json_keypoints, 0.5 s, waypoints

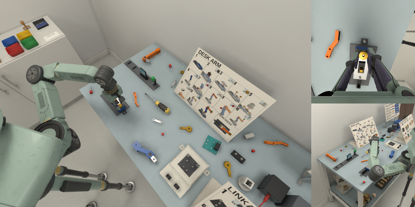R 520 -122 65, 0 0 -100, -90 44 0, 22. Base. Camera 177 -476 795, 47 18 -86, 27 -96 -5
{"arm": {"points": [520.2, -121.8, 184.5, 538.8, -131.2, 64.5, 501.0, -112.6, 64.6]}, "base": [0.0, 0.0, 0.000]}

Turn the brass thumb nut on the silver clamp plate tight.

{"arm": {"points": [520.4, -121.3, 185.7, 521.5, -131.4, 65.7, 518.3, -111.3, 65.8]}, "base": [-0.2, 0.0, 0.000]}
